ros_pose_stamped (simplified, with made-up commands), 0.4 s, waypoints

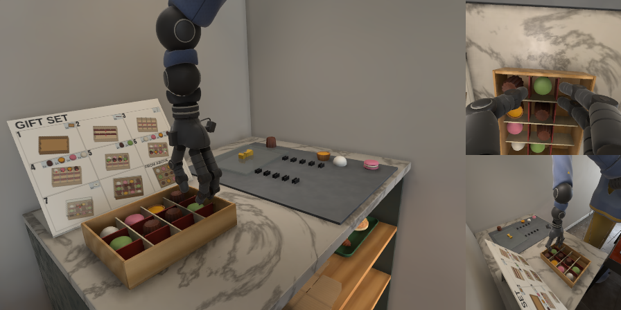R 283 -760 937, 1 -1 -100, -55 83 -1, 57, tips 0 -41 177, 15 39 178, -15 39 178. Base. Camera 308 -107 1225, -18 -94 -30, -98 21 -6
pose: {position: {x: 0.2827, y: -0.7605, z: 0.9374}, orientation: {x: -0.288, y: 0.958, z: -0.003, w: 0.002}}
gripper: {position: 0.0572}
thumb: {thumb_x: 0.0000, thumb_y: -0.0409, thumb_z: 0.1766}
index: {index_x: 0.0152, index_y: 0.0390, index_z: 0.1780}
middle: {middle_x: -0.0152, middle_y: 0.0388, middle_z: 0.1784}
base: {forward: 0.0000, left: 0.0000, turn_left: 0.000}

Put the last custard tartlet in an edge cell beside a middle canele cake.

pose: {position: {x: 0.2347, y: -0.7854, z: 0.9613}, orientation: {x: -0.260, y: 0.966, z: -0.004, w: 0.002}}
gripper: {position: 0.0707}
thumb: {thumb_x: 0.0000, thumb_y: -0.0475, thumb_z: 0.1766}
index: {index_x: 0.0152, index_y: 0.0460, index_z: 0.1779}
middle: {middle_x: -0.0152, middle_y: 0.0461, middle_z: 0.1782}
